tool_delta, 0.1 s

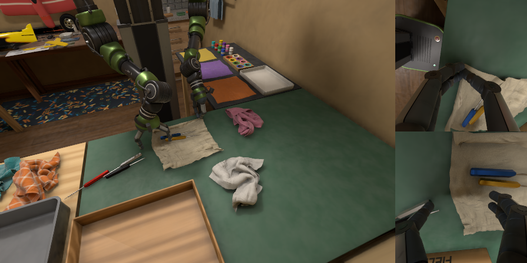R -200 552 511, 6 100 3, 93 -6 37, 103, tips 0 -61 145, 12 59 146, -12 59 146. L -7 575 707, 3 100 -9, 48 -9 -87, 0, tips 0 5 146, 12 -2 147, -12 -3 147. Base. Camera 600, -3 70 72, 100 4 0

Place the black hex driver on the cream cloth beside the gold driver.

R480441500503500491499t500500500i500500500m500500500 L500500500t500472482i500522487m500523487 B500500500
